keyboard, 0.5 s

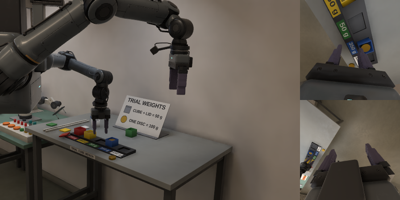R 104 176 1062, 0 100 0, 19 0 -98, 94. L -239 498 1526, 0 100 0, 95 0 30, 50. Base. Camera 595, 1 20 98, 100 -5 0

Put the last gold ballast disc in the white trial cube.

L> d51 r1 s81 e19
